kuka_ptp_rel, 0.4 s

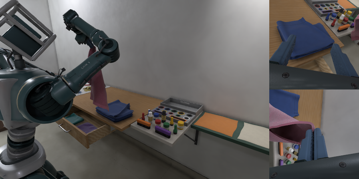R joints 122 13 -60 93 -99 98 -33, 419 37 1418, 69 33 -64, 58 27 77, 3. L joints 13 120 -36 134 73 15 -158, 419 289 1120, 76 -54 -36, -58 -81 0, 66. Torso joints 443. Base. Camera -106 -792 1403, 72 64 -29, 66 -75 -1

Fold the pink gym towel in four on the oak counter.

R: PTP_REL {A1 -0.06, A2 0.07, A3 0.00, A4 0.00, A5 -0.01, A6 -0.03, A7 -0.06}
R: GRIP(4.5)
L: PTP_REL {A1 -0.04, A2 -0.11, A3 0.14, A4 -0.02, A5 0.05, A6 -0.17, A7 -0.04}
SET_base({forward -8.2, left 62.6, turn_left -0.01})
